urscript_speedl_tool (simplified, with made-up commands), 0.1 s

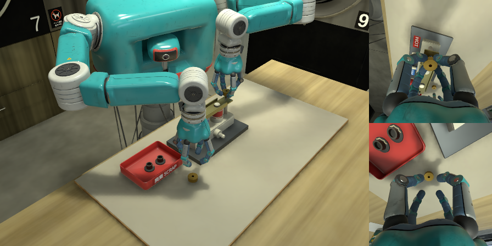R 20 607 693, 1 100 1, 88 0 -47, 38, tips 0 -26 123, 26 0 123, 0 26 123, -26 0 123. L 128 551 935, 0 100 0, 96 0 29, 21, tips 0 17 123, 17 0 123, 0 -18 123, -18 0 123. Base. Camera 1477, 0 58 81, 100 1 0

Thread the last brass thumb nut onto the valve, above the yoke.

right: speedl(in_tool([-0.016, 0.002, 0.095, 0.08, 0.02, -0.18]), a=5)
right: rq_move(177)
right: set_thumb([0.000, 0.000, 0.000])
right: set_index([0.000, 0.000, 0.000])
right: set_middle([0.000, 0.000, 0.000])
right: set_ring([0.000, 0.000, 0.000])
left: speedl(in_tool([0.000, 0.000, 0.000, 0.00, 0.00, 0.00]), a=5)
left: rq_move(242)
left: set_thumb([0.000, 0.000, 0.000])
left: set_index([0.000, 0.000, 0.000])
left: set_middle([0.000, 0.000, 0.000])
left: set_ring([0.000, 0.000, 0.000])
set_base([0.000, 0.000, 0.00])
